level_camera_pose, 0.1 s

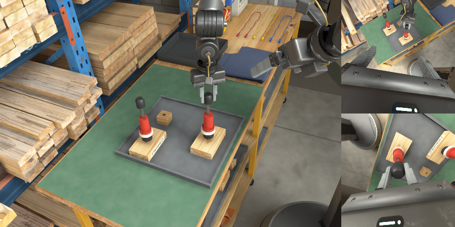R 69 733 911, 0 100 0, -98 -1 -18, 33. L 203 422 609, -42 73 54, 90 24 37, 110. Camera 982, -6 66 75, 100 9 0
R517683478500600500402499482033 L551606402458573554590524537110

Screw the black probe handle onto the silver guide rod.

R518684478500600500400500491019
